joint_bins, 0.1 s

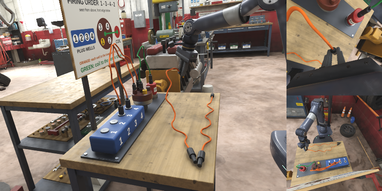R joints 37 30 70 3 64 -74, 503 -322 967, 27 -14 -95, 55 -79 27, 17. Torso joints 377. Camera 488 740 1221, 20 -93 -32, -98 -17 -10

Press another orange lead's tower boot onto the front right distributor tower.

127 128 128 142 123 136 1 128
